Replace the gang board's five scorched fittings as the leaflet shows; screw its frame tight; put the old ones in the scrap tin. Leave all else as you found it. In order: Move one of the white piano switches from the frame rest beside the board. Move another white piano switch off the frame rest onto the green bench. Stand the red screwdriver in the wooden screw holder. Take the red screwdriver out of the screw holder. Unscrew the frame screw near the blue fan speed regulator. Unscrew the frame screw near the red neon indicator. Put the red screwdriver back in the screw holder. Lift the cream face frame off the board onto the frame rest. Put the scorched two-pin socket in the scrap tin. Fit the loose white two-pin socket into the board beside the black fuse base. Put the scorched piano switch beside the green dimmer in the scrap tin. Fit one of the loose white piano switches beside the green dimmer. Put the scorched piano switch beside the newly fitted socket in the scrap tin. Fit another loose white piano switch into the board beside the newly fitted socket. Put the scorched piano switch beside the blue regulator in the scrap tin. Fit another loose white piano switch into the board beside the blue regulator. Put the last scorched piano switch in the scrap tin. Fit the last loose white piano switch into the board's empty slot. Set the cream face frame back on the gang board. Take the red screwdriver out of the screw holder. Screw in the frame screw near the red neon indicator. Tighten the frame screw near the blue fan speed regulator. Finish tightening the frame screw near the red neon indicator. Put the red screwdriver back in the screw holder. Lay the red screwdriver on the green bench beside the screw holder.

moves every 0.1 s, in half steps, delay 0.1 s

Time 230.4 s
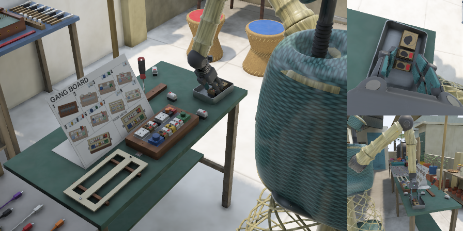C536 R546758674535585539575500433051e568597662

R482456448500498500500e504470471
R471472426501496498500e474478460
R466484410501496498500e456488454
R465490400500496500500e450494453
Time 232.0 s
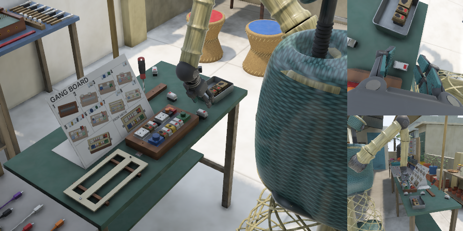C536 R531751634532585542579501439058e549592640

R498536499e473530503
R501534498
R500530500
R500518500
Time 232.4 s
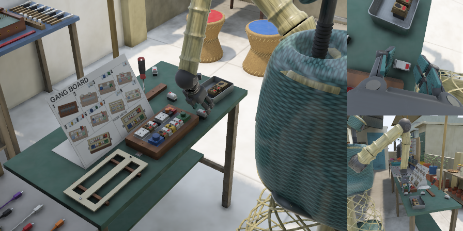C536 R530759633532585542579500439058e543598641

hold
hold
R500498500500500500460
R500500500500500500460
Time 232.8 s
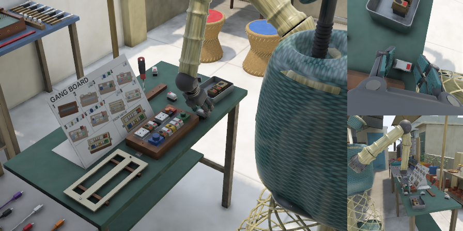C536 R530761633532585542579500439058e541600640

R500500500500500500460
R501500498500500500460
hold
hold
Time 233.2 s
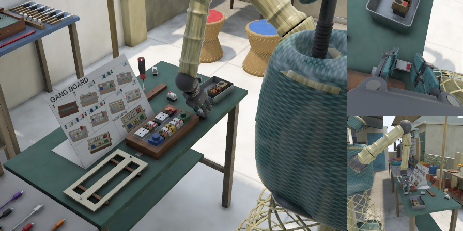C536 R530761633532585542579500439040e541600640

hold
R498474499
R494448498e538462502
R483434490e542458500
R470438484e532464493
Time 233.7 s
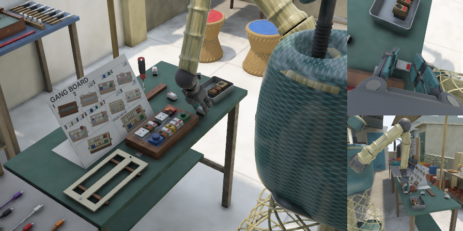C536 R530756633532585542579501439040e545596640

R458446480e521474488
R452452478500498497500
R441456473
R428460466
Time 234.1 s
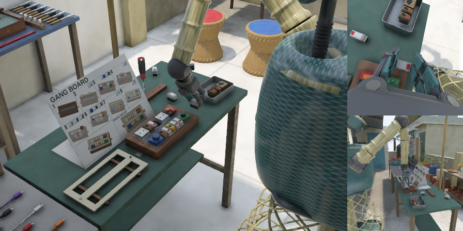C536 R522744629532585542580500440040e550589638

R425474464e476506478
R428486466e469514481
R427496468e463520476
R423500463e458524473
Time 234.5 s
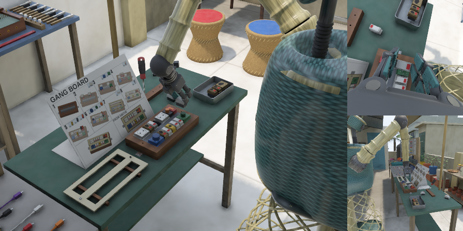C536 R506738622533585542580499440040e546590633

R426506463e455528473
R429512465e457530474
R438518473e457532477
R448524476e461532480
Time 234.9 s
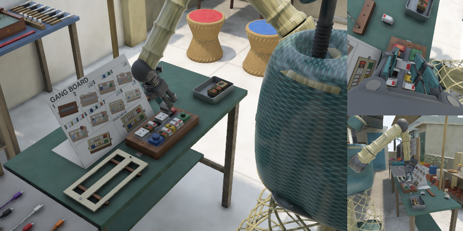C536 R490739614533585542580499440040e536596627

R467530484e468530487
R484536491e476528493
R494522498e488516496
R500508500e496504499
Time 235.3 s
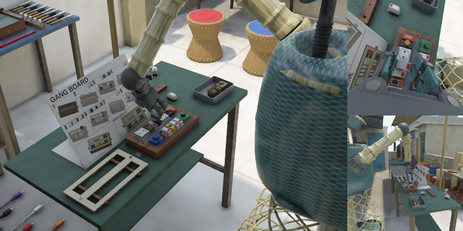C536 R482745611532585542580499440040e529602624

Re500498500
hold
R500502500
R500514500
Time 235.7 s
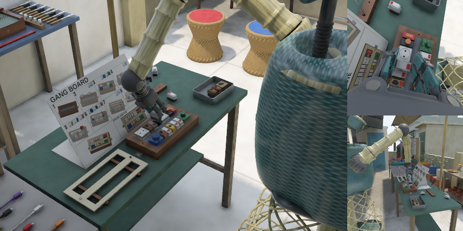C536 R482746611532585542580500440040e528603624

R501528498
R500532497502498501500
R498528499e486520500
R500526500
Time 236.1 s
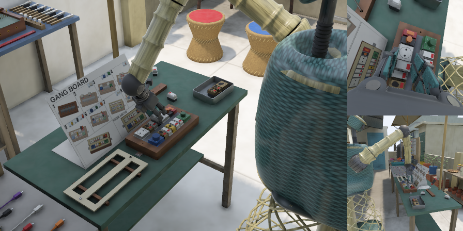C536 R481751611532585543580500440040e526606623

R500528500
R500528500
R501524498
R501522498
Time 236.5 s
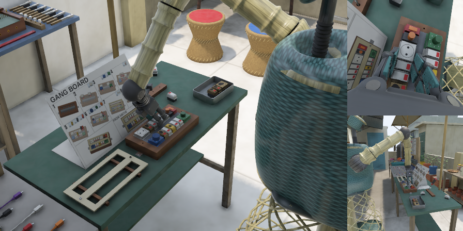C536 R481756611531585543580500441041e523609623

hold
hold
R501510498
R501500498
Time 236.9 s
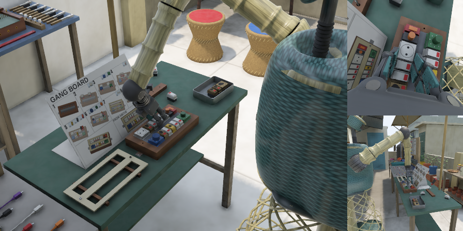C536 R482756611531585543580501441041e523610623

R501496498
hold
hold
R500496497500500500515
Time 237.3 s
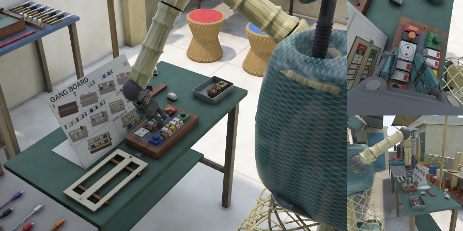C536 R482756611531585543580501441040e524609622

hold
hold
hold
hold
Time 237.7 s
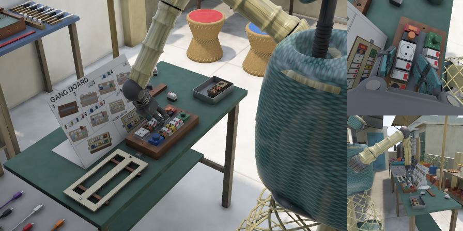C536 R481755611531585543580501441056e524609622

hold
R501478498
R502458497e520476507
R508456479
R513468460
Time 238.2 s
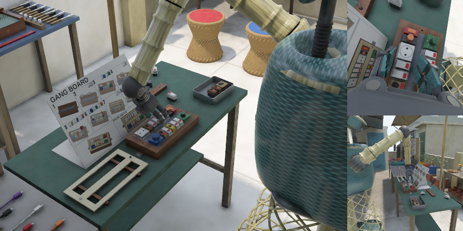C536 R482751610531585543580501441056e526606623

R515482447
R519490442
R521500439
R520508443e487506474
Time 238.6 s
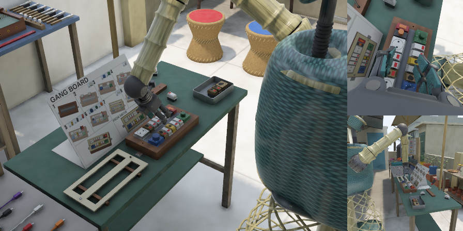C536 R485746600531585543581501441056e527601617

R514522456
R508532471
R504538488
R501538496
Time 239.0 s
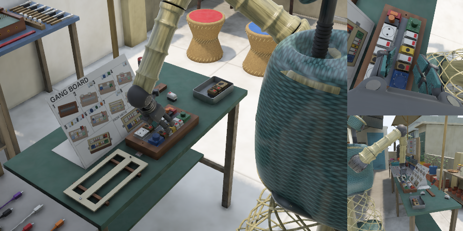C536 R488750590531585543580501441056e523604612

R500524500
hold
hold
R501498498500500500460
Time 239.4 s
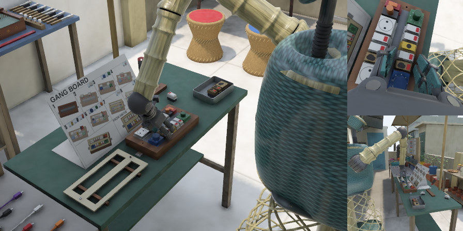C536 R488756590531585543580501441056e520607610

R500500500500500500460
R500500500500500500460
R500500500500500500490
R500500500500500500490
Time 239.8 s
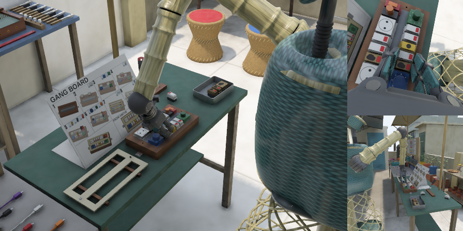C536 R488756590531585543580501441041e520607610

R500500500500500500490
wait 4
R500478500
R500454500e524472512
R502438501
R504442505
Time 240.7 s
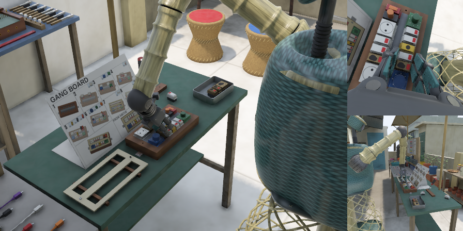C536 R488751590531585543580500441040e523604612

R510450514
R519460528500502497500
R535474551e537474541
R545486571500502500500e542478552
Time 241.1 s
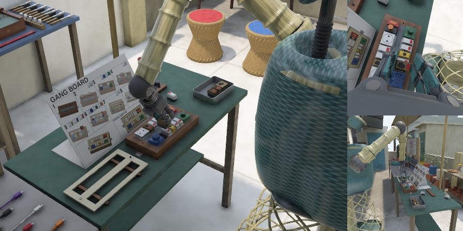C536 R490740593532585542580500440040e530596615

R553498581500504500500e542482554
R556504584e542486552
R558508585e540488550
R557508586503502500500e541490549
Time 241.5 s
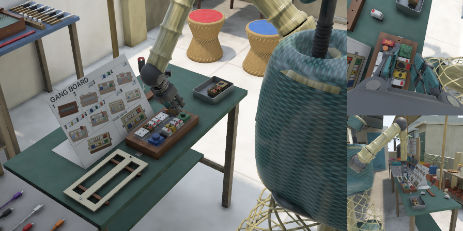C536 R502739610532585541579500439040e540592627

R555508585502504501500e544490548
R556508584e544492548
R558508585501502498500e545492547
R557508586501502498500e547494545
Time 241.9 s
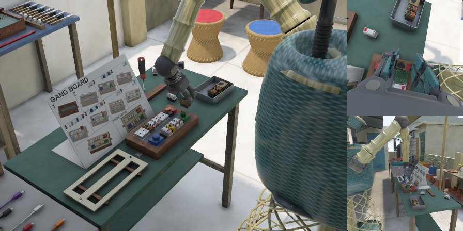C536 R514741629533585541578500437040e550590638

R555508585500504500500e548496546
R555508585e551496546
R556508584503502500500e550500543
R554508582503502500500e552500541
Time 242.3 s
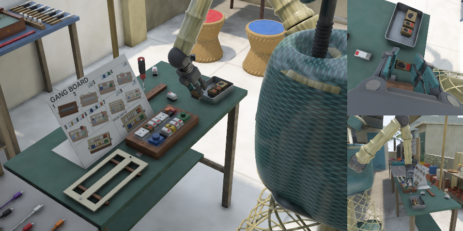C536 R527743647534585540576500435040e561589649

R550508579e547500538
R546512569500502500500e537504534
R531520549e517510524
R516524529e498516516
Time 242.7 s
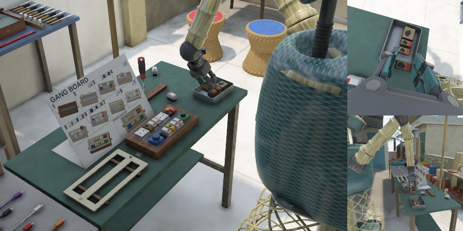C536 R538745664535585539575500434040e571589657

R506516512
hold
hold
hold
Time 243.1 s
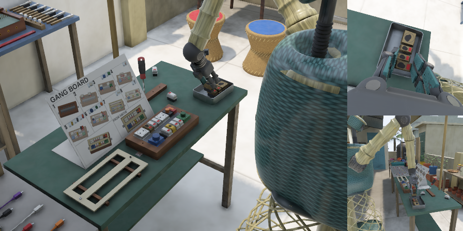C536 R541749669535585540575500434040e571592660

R498514499
R498528499500502500500
R498536499
R498536499e474528509
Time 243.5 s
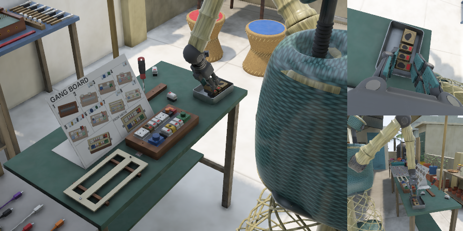C536 R541752668535585540575500434040e569594660

R501534498e479528509
R501530498e479524505
R500518500e488514504
Re496506502
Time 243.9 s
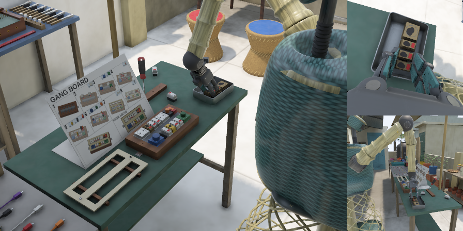C536 R540759668535585540575500433040e563599661

hold
hold
R501500498500500500510
hold
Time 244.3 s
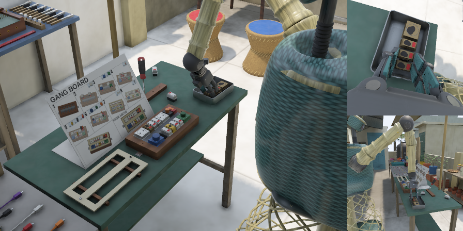C536 R540760668535585540575500434040e563600662

R500500500
hold
hold
hold
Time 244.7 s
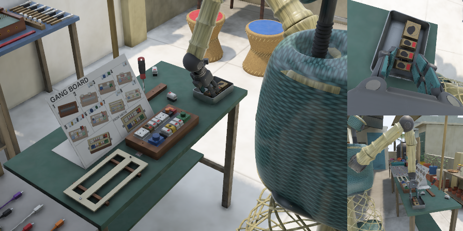C536 R540760668535585540575500434051e563600662

R500474500
R496450502500502500507e536466494
R482446515500506500500e540472502
R464458533499512502500e532490510
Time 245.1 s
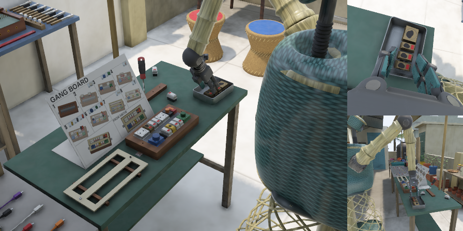C536 R540753669535585539574500433051e567596661

R443474553499520502500e518510520
R431488564497526500500e502528528
R426494567498526503500e490538527
R424496569498526503500e483540525
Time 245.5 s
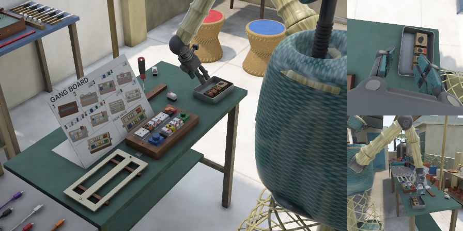C536 R527748681540586532562500422058e571597665

R426498567499526502500e475544522
R424498569502526501500e470548518
R423498568502526501500e467552516
R426496567500526500500e462554512
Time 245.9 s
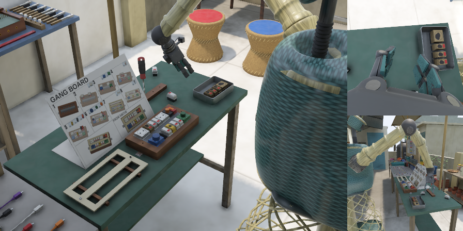C536 R511748696545587522545500411058e566607670

R426496567500526500500e457558509
R426496567501526498500e452564505
R426498567501526498500e446572504
R426498567504526498500e444578500
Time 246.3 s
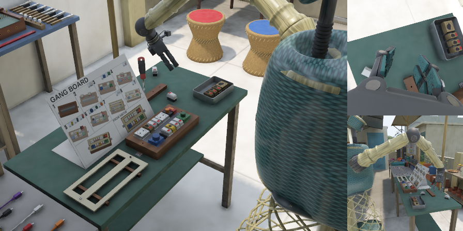C536 R494747711549586512526499404058e557621672

R431500564504524498500
R438504557502520497500
R457514540502514497500
R474522523504508498500
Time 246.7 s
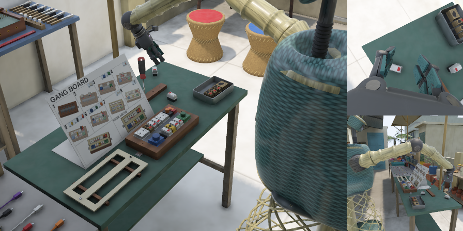C536 R480747724553585504509499400058e544639672

R490516510
R499504502502500501500
hold
hold
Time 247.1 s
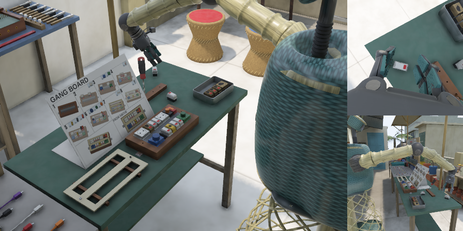C536 R478750727553585503506500400058e540646671

R497522500
R496544502
R497554500
R497544500
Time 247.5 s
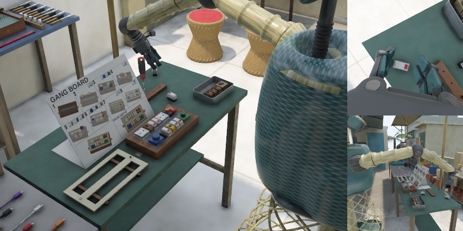C536 R478756727553585503507500400058e539650671

R500526500
hold
hold
R500498497500498500460
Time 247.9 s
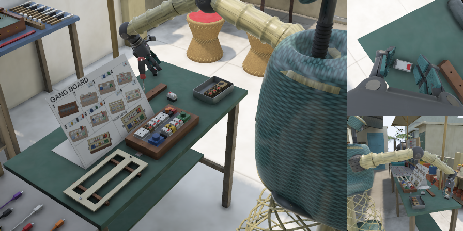C536 R477761727553585503507500400058e538655671

R500498497500498500460
R501498498500500500460
R500498500500500500460
R500500500500500500490
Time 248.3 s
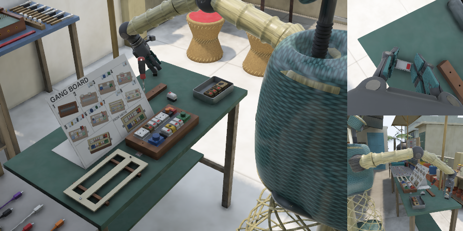C536 R478761727553585504507500400041e538654671

R500500500500500500490
R501500498500500500490
hold
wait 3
R502472497
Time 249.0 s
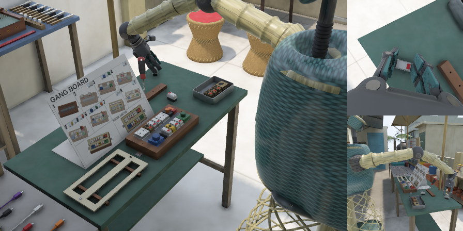C536 R477761727553585504508500400041e538654671

R509446491e520454507
R524434476502496501500
R542438458500492503500
R556442444499490502500
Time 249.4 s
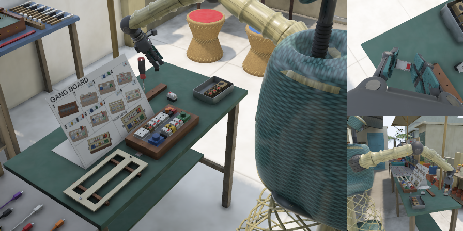C536 R481751724552585506510501400041e542644671

R565446436497488500500e567394503
R565450426497486500500e566400497
R560454418499486502500e559408490
R546464407499484502500
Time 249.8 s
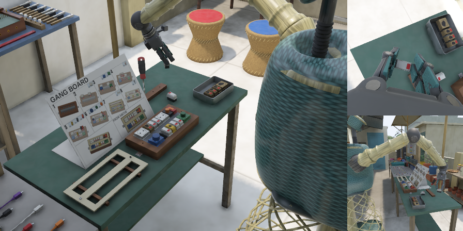C536 R495740709550586510520500402041e555621672

R531472397497482500500
R517482392497482500500
R508490391499482502500e503458468
R501496391499482502500e493468465
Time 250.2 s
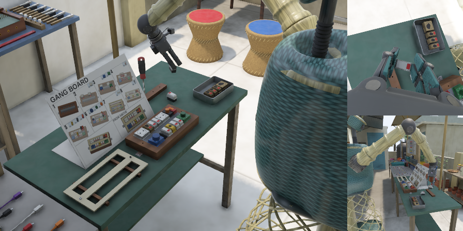C536 R500735687547587516533500405041e562605665

R494502391499482502500e482472460
R488506389498480499500e470478456
R485506389498480499500e465482453
R486506392500482500500e465486453
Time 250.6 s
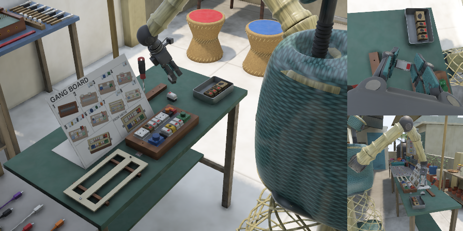C536 R499736664544587523546500411041e558599657

R486508392500482500500e463488452
R486508392500482500500e459490447
R484508391500482500500e459492444
R484508391500482500500e458496441
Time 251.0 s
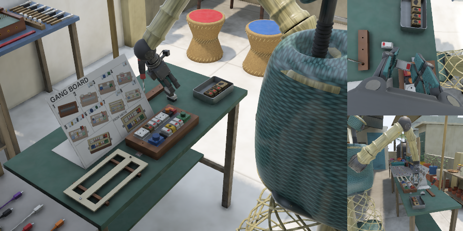C536 R496737640540587530558501419041e549596645

R486508392501482498500e458498438
R487508393500480497500
R484506394500480497500
R486508392501482498500e456504430
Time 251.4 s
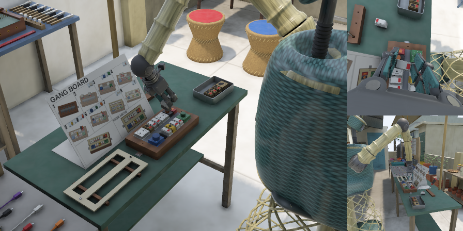C536 R492739617536586536570501428041e540595631

R486510395501482498500e457508433
R487512408501484498500e462512439
R490514424501488498500
R494524449500492497500
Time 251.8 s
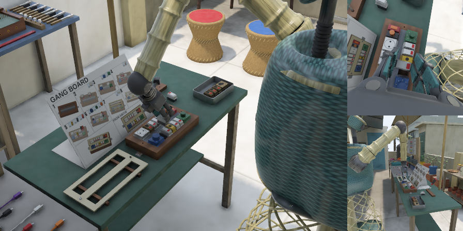C536 R489741595532585542578501438041e530596616

R497530473
R499522492500498500500
hold
hold
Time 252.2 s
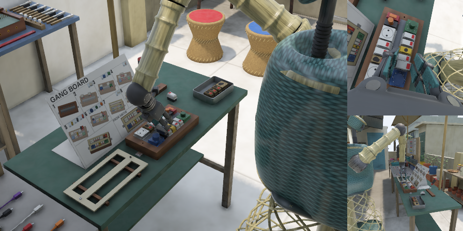C536 R488746590532584543580500440041e525600610

hold
R498514499
R497528498
R497532498
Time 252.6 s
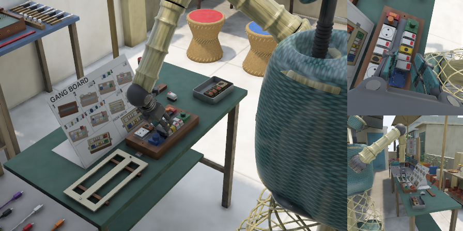C536 R488748590532585543580500440041e525601609

R498528499499500502500e487520505
R501526498
R500528500
R498526499
